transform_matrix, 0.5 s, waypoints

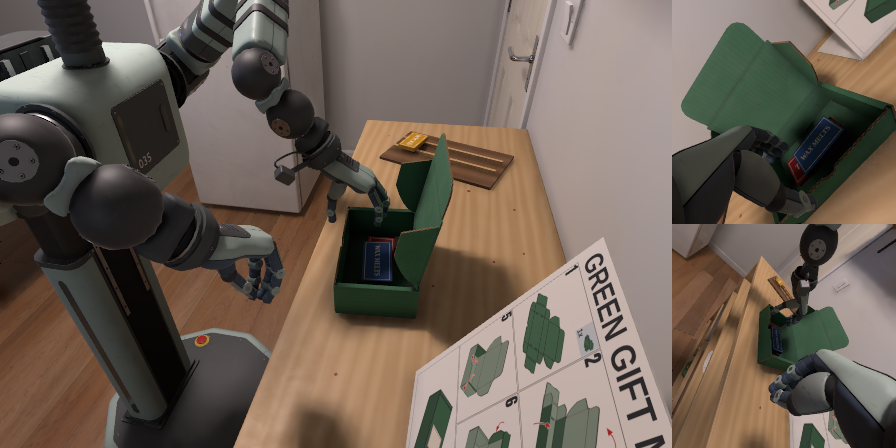R 407 -261 1030, 9 -1 -100, 56 83 4, 0, tips 11 37 104, 19 42 105, 4 43 106, -11 42 102. L 485 -21 974, -2 2 -100, -99 -11 2, 63, tips 13 -2 105, 18 -77 105, 4 -78 106, -11 -77 102. Base. Camera 597 -592 1399, -20 78 -60, 97 22 -4
right matrix: -0.827 0.556 0.087 0.407 0.557 0.830 -0.010 -0.261 -0.078 0.040 -0.996 1.030; gripper: 0.000; thumb: 0.011 0.037 0.104; index: 0.019 0.042 0.105; middle: 0.004 0.043 0.106; ring: -0.011 0.042 0.102
left matrix: 0.112 -0.994 -0.018 0.485 -0.993 -0.112 0.022 -0.021 -0.023 0.016 -1.000 0.974; gripper: 0.063; thumb: 0.013 -0.002 0.105; index: 0.018 -0.077 0.105; middle: 0.004 -0.078 0.106; ring: -0.011 -0.077 0.102
base: 0.000 0.000 0.000

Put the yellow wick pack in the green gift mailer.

right matrix: -0.827 0.556 0.086 0.408 0.557 0.830 -0.012 -0.260 -0.078 0.037 -0.996 1.030; thumb: 0.011 0.039 0.103; index: 0.018 0.039 0.104; middle: 0.004 0.041 0.105
left matrix: 0.086 -0.996 -0.020 0.470 -0.996 -0.087 0.020 0.087 -0.021 0.019 -1.000 0.986; gripper: 0.065; thumb: 0.013 0.000 0.105; index: 0.018 -0.080 0.105; middle: 0.004 -0.080 0.106; ring: -0.011 -0.080 0.102
